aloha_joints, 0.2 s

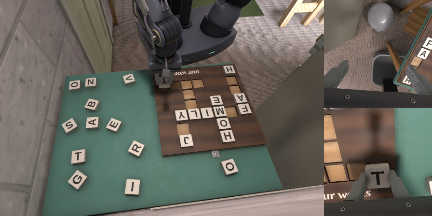R joints 8 5 5 132 -29 46 34, 305 -254 57, 0 0 -100, -28 -96 0, 41. L joints -17 25 -7 73 -17 87 12, 500 200 245, 0 0 -100, 0 -100 0, 110. Torso joints 482. Base. Camera 697 -434 615, -44 20 -88, 38 92 1
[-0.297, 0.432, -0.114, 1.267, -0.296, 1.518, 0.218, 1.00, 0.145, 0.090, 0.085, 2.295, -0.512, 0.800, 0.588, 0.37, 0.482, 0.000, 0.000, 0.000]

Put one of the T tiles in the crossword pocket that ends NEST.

[-0.297, 0.432, -0.114, 1.268, -0.296, 1.517, 0.218, 1.00, 0.150, 0.125, 0.073, 2.321, -0.546, 0.745, 0.620, 0.30, 0.482, 0.000, 0.000, 0.000]
